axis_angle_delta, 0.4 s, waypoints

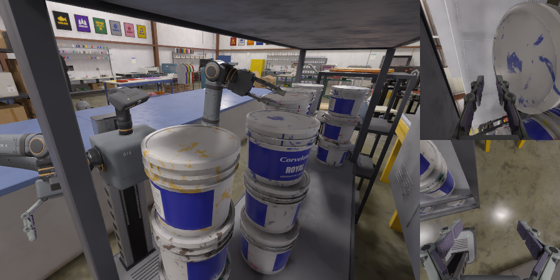R 384 -332 1135, 43 -16 -89, -11 -99 12, 106. L 645 252 1448, 91 26 -32, -31 -7 -95, 26. Camera 922 -334 1557, -64 66 -39, 72 70 1

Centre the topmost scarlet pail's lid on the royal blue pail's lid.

right position: 0.1 0.1 -0.1; rotation: -1.00 0.03 0.03 0.1
left position: -7.2 9.6 -0.3; rotation: 0.21 -0.28 0.94 28.1
